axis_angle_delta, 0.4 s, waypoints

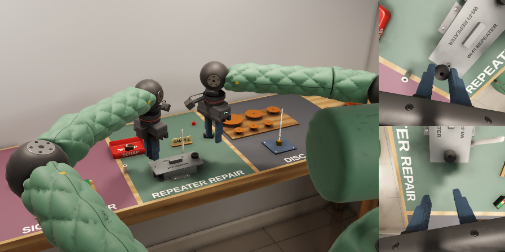R 784 -361 886, 1 0 -100, 100 -5 1, 38. L 870 -176 853, 1 0 -100, -100 -7 -1, 24. Camera -88 461 1560, 68 -56 -47, -64 -76 -2

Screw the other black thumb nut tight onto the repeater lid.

right position: -1.1 -1.9 1.1; rotation: -0.24 0.96 0.13 0.2
left position: -1.4 -0.1 -1.4; rotation: 0.01 0.15 0.99 3.6; gripper: 0.0
